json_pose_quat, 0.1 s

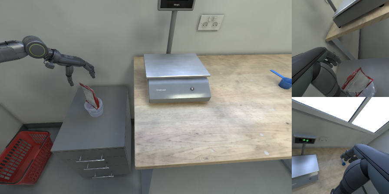R 706 76 960, 0 0 -100, 100 0 0, 114, tips 18 -13 147, 25 124 148, 5 125 149, -15 125 145, -33 123 122. L 510 632 298, 4 3 -100, -98 18 -3, 100, tips 18 4 148, 26 -114 149, 4 -114 149, -15 -115 145, -32 -112 128. Camera 293 -16 756, 54 45 -71, 66 -75 2
{"right": {"position": [0.706, 0.076, 0.960], "rotation": [0.000, -0.707, -0.707, 0.002], "gripper": 0.114, "thumb": [0.018, -0.013, 0.147], "index": [0.025, 0.124, 0.148], "middle": [0.005, 0.125, 0.149], "ring": [-0.015, 0.125, 0.145], "little": [-0.033, 0.123, 0.122]}, "left": {"position": [0.510, 0.632, 0.298], "rotation": [0.026, -0.641, 0.767, 0.001], "gripper": 0.100, "thumb": [0.018, 0.004, 0.148], "index": [0.026, -0.114, 0.149], "middle": [0.004, -0.114, 0.149], "ring": [-0.015, -0.115, 0.145], "little": [-0.032, -0.112, 0.128]}}

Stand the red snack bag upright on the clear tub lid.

{"right": {"position": [0.706, 0.076, 0.961], "rotation": [0.000, -0.707, -0.707, 0.001]}, "left": {"position": [0.510, 0.631, 0.347], "rotation": [0.024, -0.641, 0.768, 0.000], "thumb": [0.018, 0.003, 0.148], "index": [0.025, -0.115, 0.149], "middle": [0.004, -0.115, 0.149], "little": [-0.033, -0.115, 0.126]}}
